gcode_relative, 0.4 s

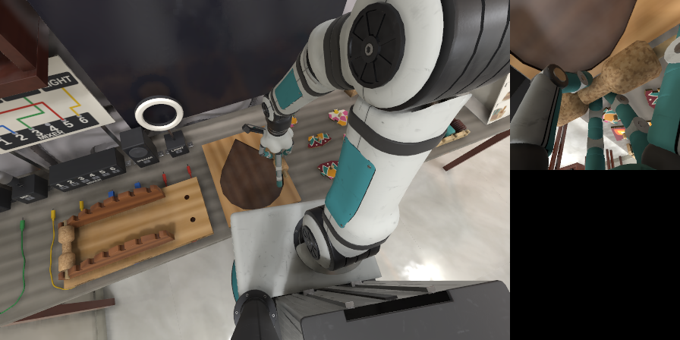R 387 42 147, 1 -5 -100, 21 -98 5, 20, tips 0 -18 146, 114 -37 128, 10 15 152, -10 15 152, -117 -38 125. Base. Camera 2 177 844, 43 -7 -90, -16 -99 0

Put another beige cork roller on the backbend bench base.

G91 G1 X-23.3 Y94.4 Z6.8 A0.3 B-0.3 C0.0 S5.9
